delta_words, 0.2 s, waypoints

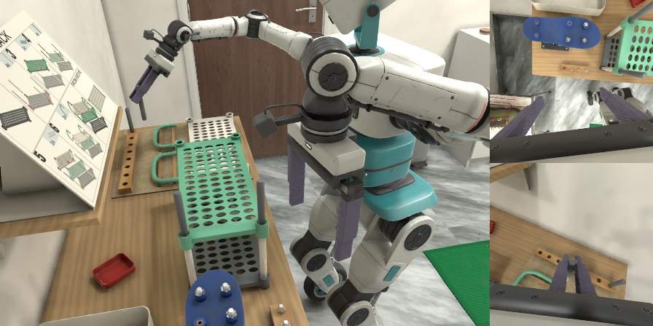R -389 539 1211, -63 71 -32, -46 -1 89, 15. L 94 441 476, 0 100 0, -39 0 92, 128. Base. Camera 786, -3 56 83, 100 5 0

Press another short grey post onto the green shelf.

R right 36 up 30 near 41 ccw 10 close 15 L right 0 B500500500
